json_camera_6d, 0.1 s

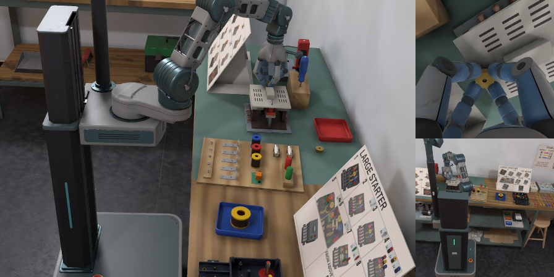R 228 -212 1947, -6 83 55, -96 10 -27, 21, tips 0 -20 157, 19 0 158, 0 20 157, -20 0 157. Base. Camera 1017, 6 -83 -55
{"arm": {"position": [0.228, -0.212, 1.947], "rotation": [0.278, 0.546, -0.790, -0.958, 0.102, -0.267], "gripper": 0.021, "thumb": [0.000, -0.020, 0.157], "index": [0.019, 0.000, 0.158], "middle": [0.000, 0.020, 0.157], "ring": [-0.020, 0.000, 0.157]}, "base": [0.000, 0.000, 0.000]}

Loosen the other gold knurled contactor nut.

{"arm": {"position": [0.228, -0.213, 1.947], "rotation": [0.245, 0.550, -0.799, -0.967, 0.083, -0.239], "gripper": 0.023, "thumb": [0.000, -0.022, 0.157], "index": [0.021, 0.000, 0.158], "middle": [0.000, 0.022, 0.157], "ring": [-0.022, 0.000, 0.157]}, "base": [0.000, 0.000, 0.000]}
